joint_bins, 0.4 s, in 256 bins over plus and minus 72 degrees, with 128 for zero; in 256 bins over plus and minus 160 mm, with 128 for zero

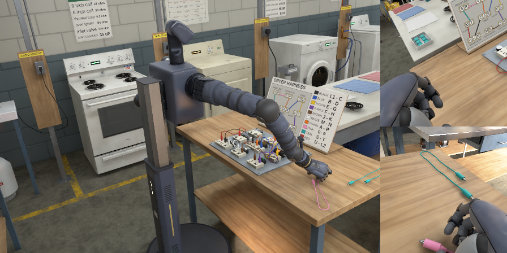R joints 76 79 -130 90 -18 -23 172, 476 -528 7, 39 32 -86, 63 -77 0, 13, tips 17 27 106, 17 67 108, 6 44 74, -10 40 66, -22 39 60. L joints -21 47 59 122 91 -98 0, 322 433 272, -6 -34 -94, -98 17 0, 14, tips 17 -27 106, 17 -67 108, 7 -44 74, -10 -40 67, -21 -39 59. Torso joints 819. Base. Camera -650 -1454 865, 42 82 -38, 87 -48 -8

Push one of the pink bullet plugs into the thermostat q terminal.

109 124 146 123 125 128 129 36 128 128 128 128 128 128 128 128 128 128 128 128 128 128 128 128 128 127 128 128 128 128 37 128 128 128 128 128 128 128 128 128 128 128 128 128 128 128 128 128 128 128
